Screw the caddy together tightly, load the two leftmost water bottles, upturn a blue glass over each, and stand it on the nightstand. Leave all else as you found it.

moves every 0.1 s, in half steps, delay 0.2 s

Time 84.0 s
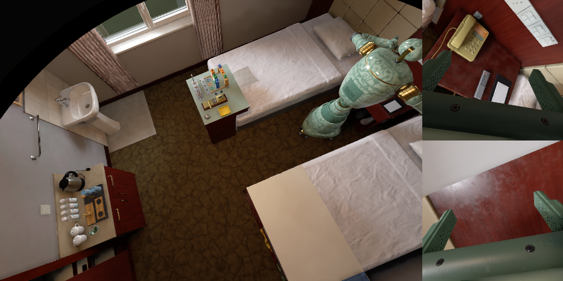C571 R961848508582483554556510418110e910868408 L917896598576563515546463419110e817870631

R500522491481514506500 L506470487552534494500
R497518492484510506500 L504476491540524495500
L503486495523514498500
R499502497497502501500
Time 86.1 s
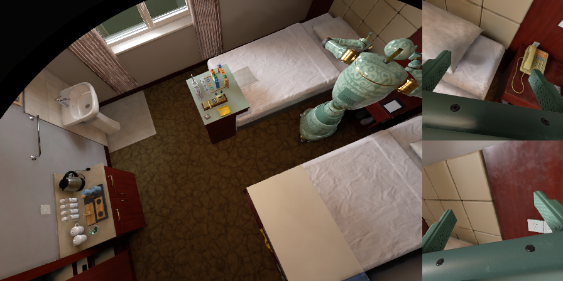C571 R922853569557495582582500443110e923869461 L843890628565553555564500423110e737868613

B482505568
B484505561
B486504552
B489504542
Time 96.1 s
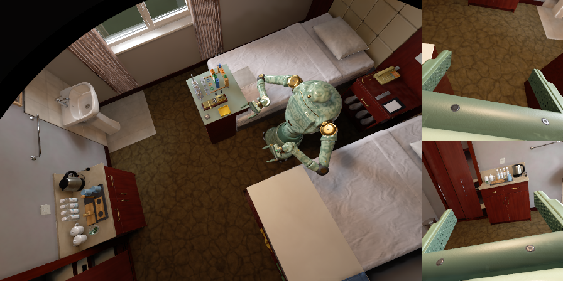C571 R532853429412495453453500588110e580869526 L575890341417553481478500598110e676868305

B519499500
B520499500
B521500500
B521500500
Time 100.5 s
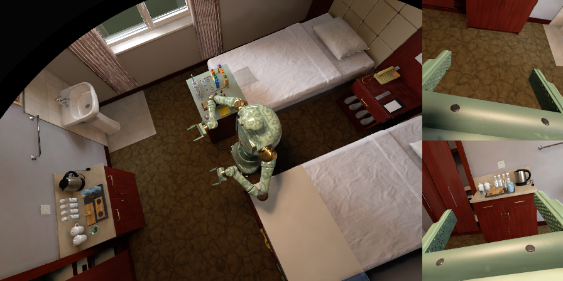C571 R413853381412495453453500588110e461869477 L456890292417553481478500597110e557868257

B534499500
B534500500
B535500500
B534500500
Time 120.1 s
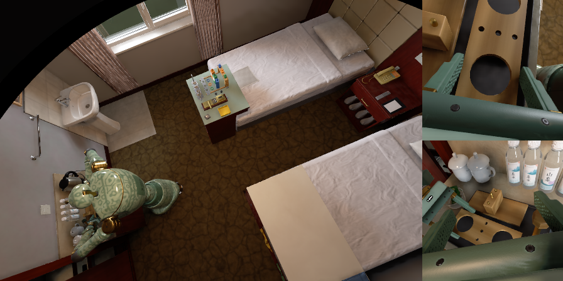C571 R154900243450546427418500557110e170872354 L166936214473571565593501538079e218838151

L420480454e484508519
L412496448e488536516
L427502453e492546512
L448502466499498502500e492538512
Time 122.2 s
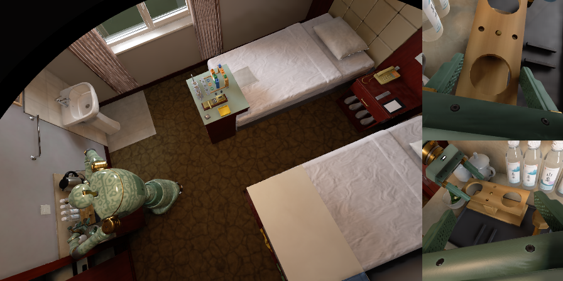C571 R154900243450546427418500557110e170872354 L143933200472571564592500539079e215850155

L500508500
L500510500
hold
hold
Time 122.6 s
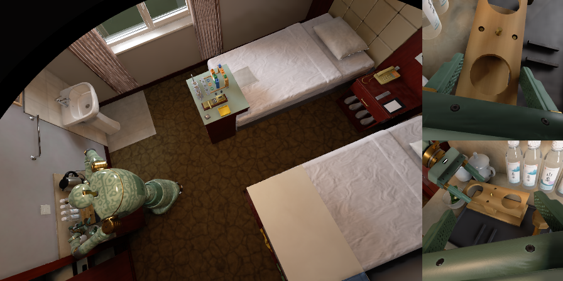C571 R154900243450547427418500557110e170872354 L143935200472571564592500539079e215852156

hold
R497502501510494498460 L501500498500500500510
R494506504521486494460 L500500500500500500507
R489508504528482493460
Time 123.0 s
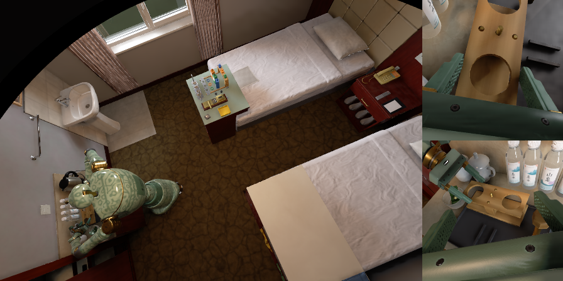C571 R154900243450547427418500557109e170871354 L143936200472571565592500539080e215852156

R489508504530480493482
R488508505533480492500
R490508506533480492500 L503498499
R490508506532480493500
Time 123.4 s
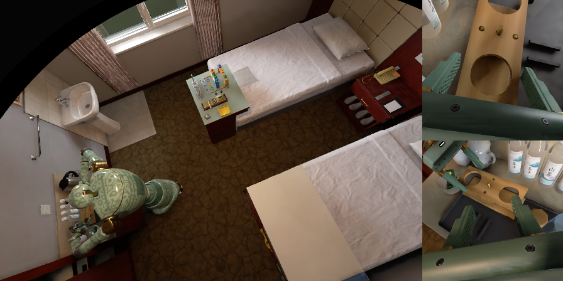C571 R152901244462563432411494545052e164862352 L143936200472571565592500539086e215853156

R489508508532480493500
R489508508533480492500
R489508508533480492500
R489506508533480492500
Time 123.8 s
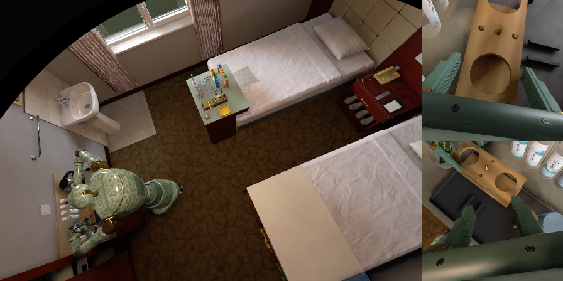C571 R149903246474579444405490530052e159855347 L143936200472571565592500539086e216852155

R488506510533480492500
R488506510533480492500
R488506510532480493500
R488504510532480493500
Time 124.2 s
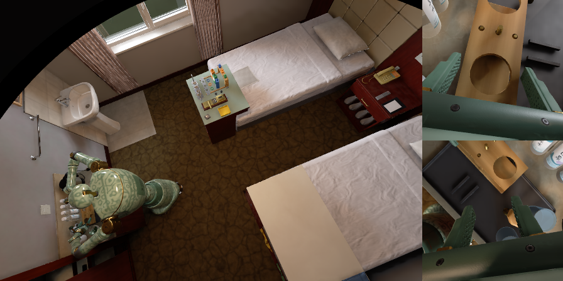C571 R146905248486591461401490513052e155849339 L143936200472571565592500539086e216852156

R488504510533480492500
R486502511533480492500
R487502509532482493500
R489502508527484495500
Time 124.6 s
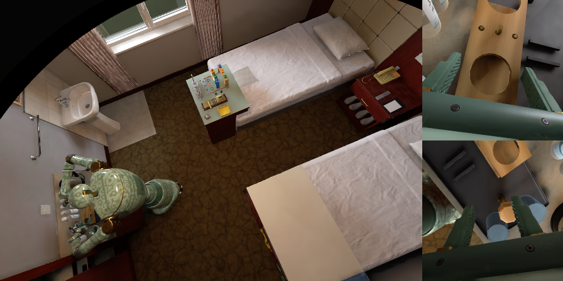C571 R144906250495598482400495497052e152845329 L143936200472571565592500539086e216852156

R492500507520488496500
R496500505512492497500
hold
hold
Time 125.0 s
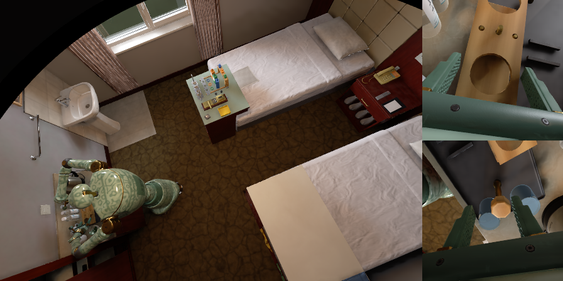C571 R141907251500600499401500486052e150842322 L143936199472571565592500539086e216852156

hold
R494514513499500502500
R487530522
R488546521497502501500
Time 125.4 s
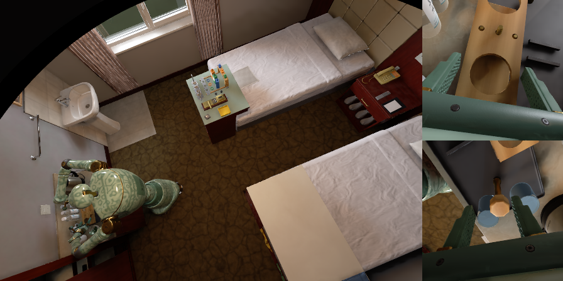C571 R141907251500600500401500485052e150843322 L143936199472571565592500539086e216852156

R491552513e504526511
R496550507
R499540502
R502524501
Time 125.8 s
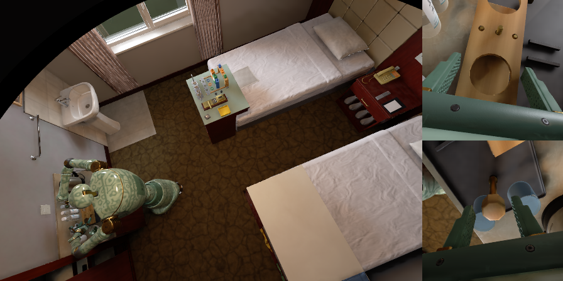C571 R138916255500600499401500486052e151848325 L143936200472571565592500539086e216852155

hold
hold
hold
hold
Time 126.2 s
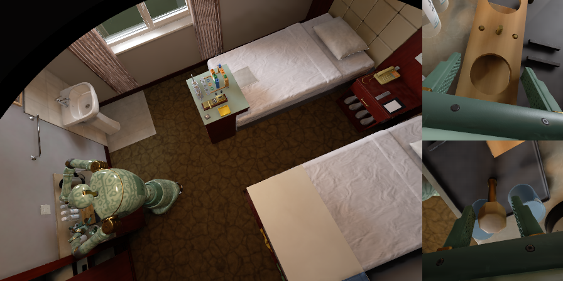C571 R138921255500600499401499486052e151850324 L143936199472571565592500539086e216852155

R500498500500500500470
hold
hold
hold
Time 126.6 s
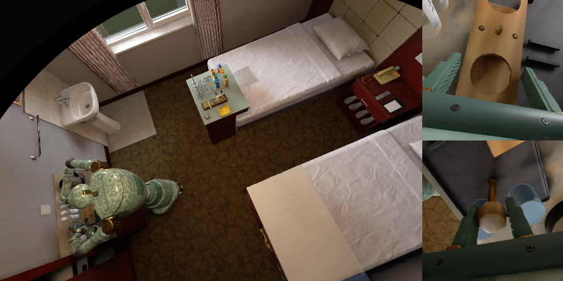C571 R138921255500600499401499486033e151850324 L143936199472571565592500539086e216852155

R502494501
R502474501
R500448500
R500422500
R502406496
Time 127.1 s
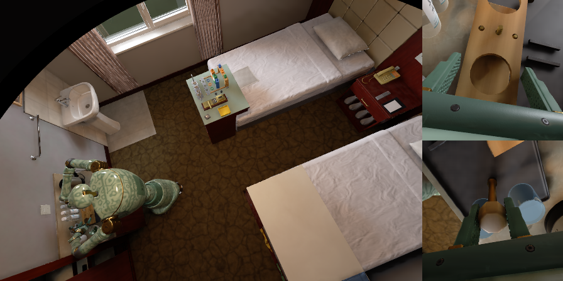C571 R138918255499600499401499486032e151847325 L143936200472571565592500539086e216852155

R503416481
R501438461
R500464431 L500500500
R500486409
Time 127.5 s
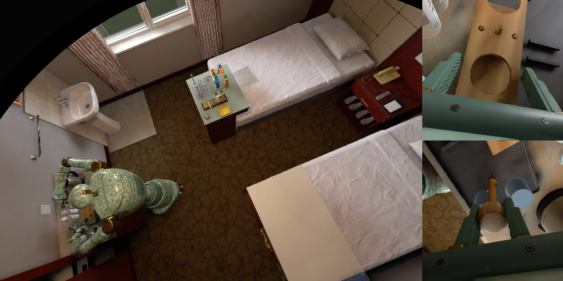C571 R139901253500600499401499486032e150838322 L143936200472571565592500539086e216852155

R502496396500498500500e502496396
R504500393e509498391
R503500394
R502500401
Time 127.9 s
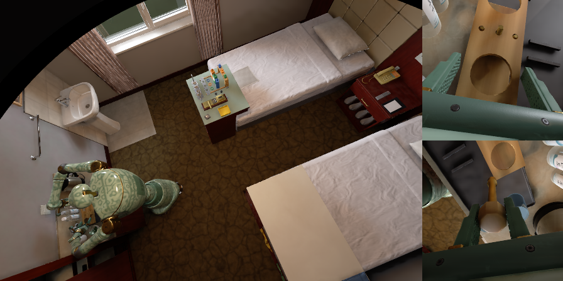C571 R138898237500600500401500486032e150837307 L143936199472571565592500539086e215852156

R501500420
R501500443
R502500470
hold
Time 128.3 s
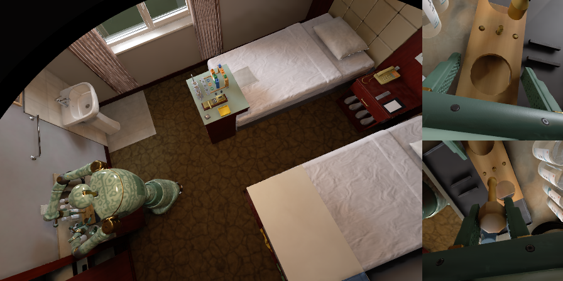C571 R138898215500600500401500485032e155839284 L143936199472571565592500539086e215852156

hold
hold
hold
hold
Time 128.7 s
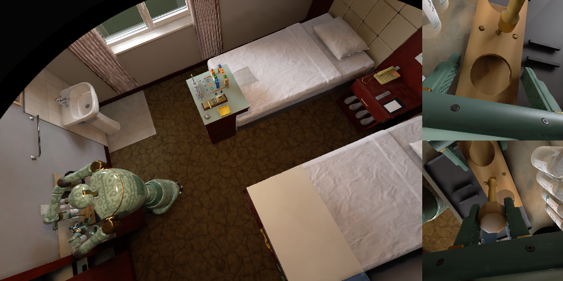C571 R138898213500600499401500485032e156839283 L143936200472571565592500539086e215852156

R497502501
R495504502500502500500
R496508500
R497508501499502502500
R500508500
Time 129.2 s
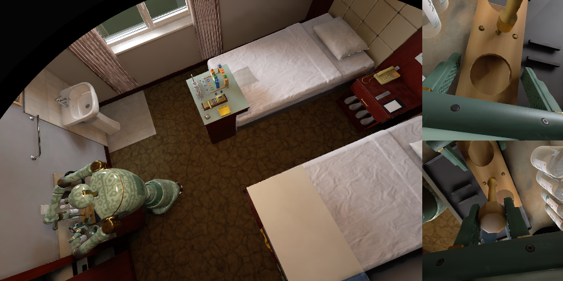C571 R137899213500600499401500486032e156840283 L143936200472571565592500539086e215852156

R500508500
R502510501
R502510501
R502510501
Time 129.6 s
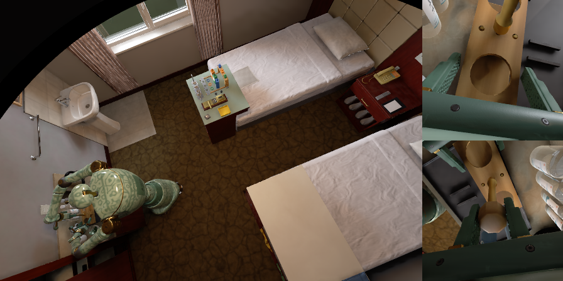C571 R137901213499600499401499487032e156841283 L143936200472571565592500539086e215852156

R500508500
hold
hold
R500498500
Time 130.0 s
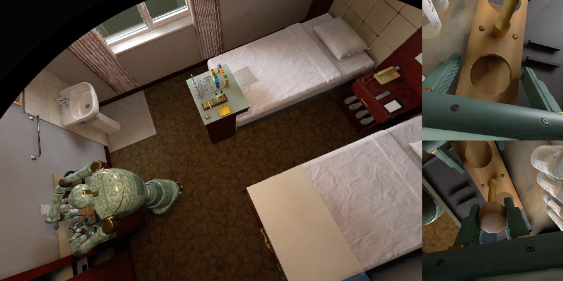C571 R137903213499600498401499487032e156842283 L143936200472571565592500539086e215852156

hold
hold
hold
hold
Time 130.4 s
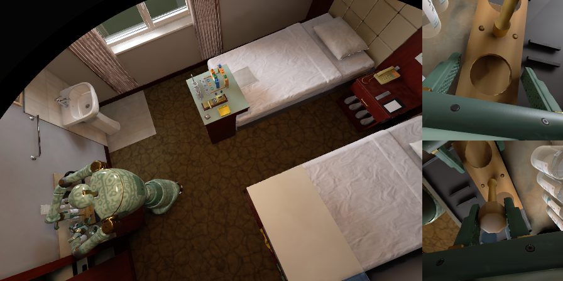C571 R137903213499600499401499487032e156842283 L143936200472571565592500539086e215852156

hold
R502498501500526500500 L500498500500500500482
R502498501500558500500
R502498501500586500500
R503500499500604500500
R503500499498612499500e502474496
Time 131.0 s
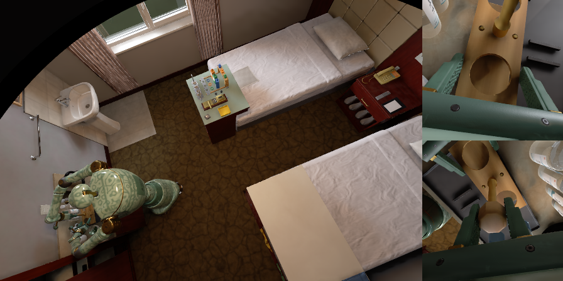C571 R137903213499600499401499514032e156840283 L143936199472571565592500539079e215852156

R502500501498616499500
R500500500498616499500
R500500500498618499500e504474491
R502500501498616499500
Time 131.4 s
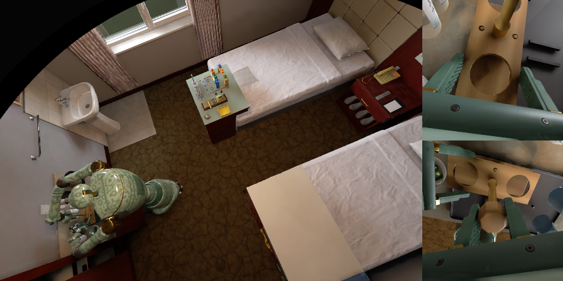C571 R137903213499600499442500581032e156835282 L143936200472571565592500539079e215852156

R500500500496616498500
R500500500496616498500e504476495
R500500500498618499500
R500500500497616501500
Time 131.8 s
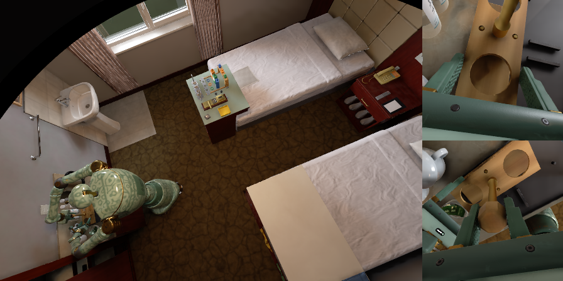C571 R137903213500600499521501598032e158830280 L143936199472571565592500539079e215852156

R500500500497616501500
R500500500497618501500e500494500
R500500500499618502500
R500500500499618502500e499502502
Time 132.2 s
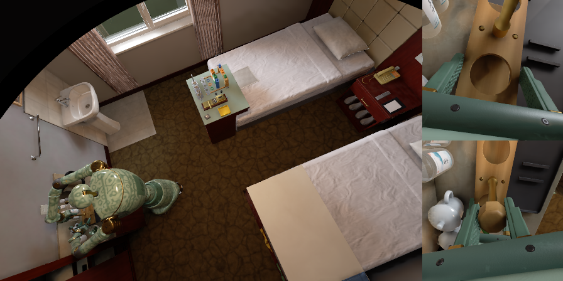C571 R137903213500600499587501550032e159827279 L143936200472571565592500539079e215852156

R500500500497616501500e496504507
R500500500497616501500
R500500500498616499500e500500500
R502500501500618500500e499504502
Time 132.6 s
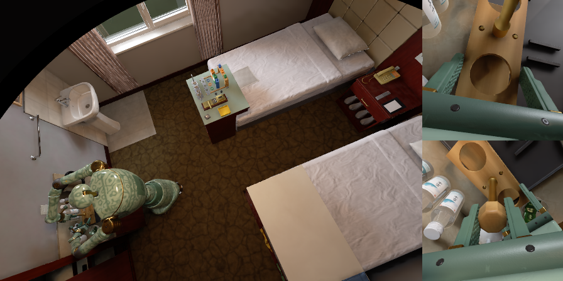C571 R137903213499600499595500469032e159826279 L143936200472571565592500539079e215852156

R502500501498616499500 L502500501
R502500501498616499500e499502502
R502500501498618499500e497504505
R502500501498616499500e499502502
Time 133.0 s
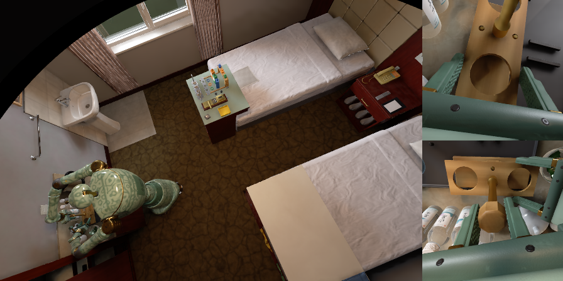C571 R137903213499600499540499408032e159826279 L143936200472571565592500539079e215852156

R500500500498618499500e501498498
R501500498498616499500e501500503
R503500499497614501500
R503500499497602501500
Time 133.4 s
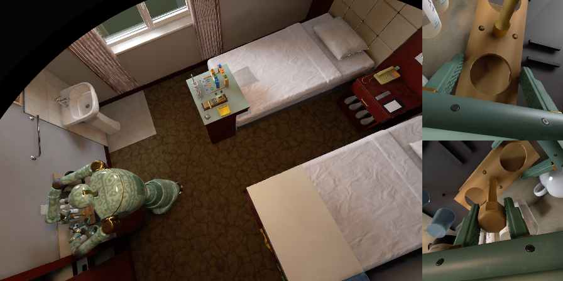C571 R137903213499600500459500409032e159827278 L143936199472571565592500539079e215852155

R501500498497582501500
R500500500497548501500
R500500500497518501500
hold
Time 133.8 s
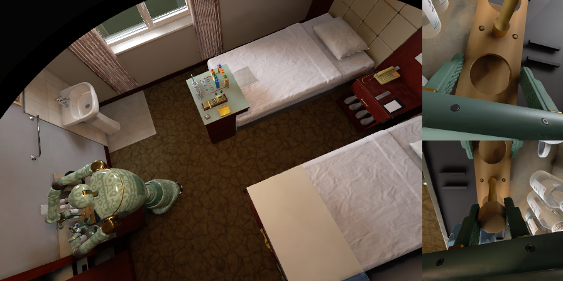C571 R137903213500600500411500454032e160824277 L143936200472571565592500539079e215852156

hold
R500500500499472502511
R500500500499442502500
R500500500499414502500
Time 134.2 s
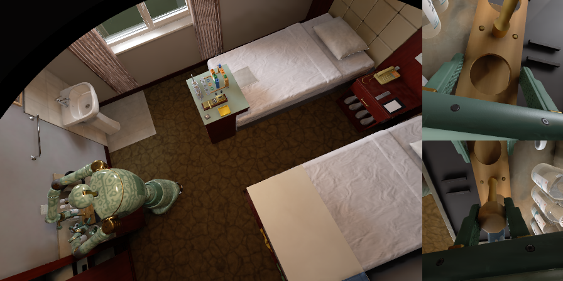C571 R137903213500600499411499455032e160824278 L143936200472571565592500539079e215852156

R500500500500394500500
R500498500500386500500
R500500500501384503500
R502500501501384503500
